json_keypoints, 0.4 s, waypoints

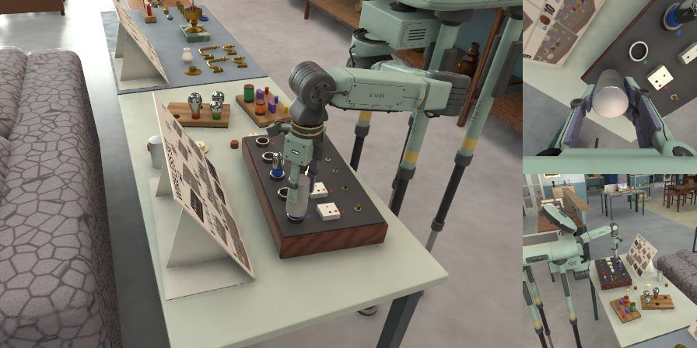R 623 381 158, 1 0 -100, -78 -62 -1, 45. Base. Camera 960 1015 727, -29 -75 -60, -94 34 3
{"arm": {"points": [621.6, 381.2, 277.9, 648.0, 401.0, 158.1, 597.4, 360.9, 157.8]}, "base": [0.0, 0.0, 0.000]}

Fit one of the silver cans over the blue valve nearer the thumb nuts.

{"arm": {"points": [618.5, 354.9, 353.4, 640.7, 371.6, 233.6, 598.2, 337.9, 233.3]}, "base": [0.0, 0.2, 0.000]}
